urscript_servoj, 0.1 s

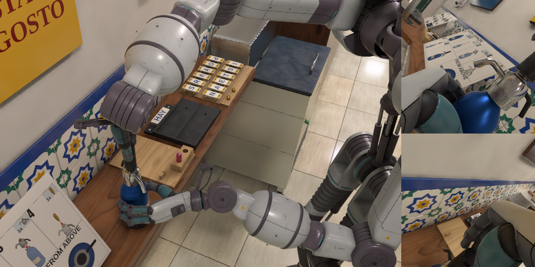R joints 108 -2 -108 61 90 -114 148, 742 75 304, -1 -2 -100, -3 -100 2, 32, tips 20 29 153, 33 81 155, 9 83 154. L joints 14 12 -21 104 -27 -33 122, 743 77 110, 75 -63 -20, -64 -77 -1, 69, tips 22 -12 153, 30 -101 154, 6 -102 154. Torso joints 569. Base. Camera 700 829 1021, -14 -73 -67, -99 16 3
servoj([1.8928, -0.0276, -1.8773, 1.0660, 1.5791, -1.9842, 2.5915]) # right
rq_move(186) # right
set_thumb([0.020, 0.029, 0.153]) # right
set_index([0.033, 0.081, 0.155]) # right
set_middle([0.009, 0.083, 0.154]) # right
servoj([0.2515, 0.2018, -0.3620, 1.8178, -0.4747, -0.5823, 2.1322]) # left
rq_move(108) # left
set_thumb([0.022, -0.012, 0.153]) # left
set_index([0.030, -0.101, 0.154]) # left
set_middle([0.006, -0.102, 0.154]) # left
set_torso([0.569])
set_base([0.000, 0.000, 0.0000])

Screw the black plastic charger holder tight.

servoj([1.8918, -0.0285, -1.8778, 1.0643, 1.5800, -1.9839, 2.5893]) # right
rq_move(175) # right
set_thumb([0.020, 0.028, 0.153]) # right
set_index([0.033, 0.084, 0.155]) # right
set_middle([0.009, 0.085, 0.154]) # right
servoj([0.2516, 0.2025, -0.3616, 1.8174, -0.4723, -0.5829, 2.1329]) # left
rq_move(139) # left
set_thumb([0.023, -0.038, 0.151]) # left
set_index([0.030, -0.085, 0.152]) # left
set_middle([0.006, -0.093, 0.152]) # left
set_base([0.000, 0.000, 0.0002])
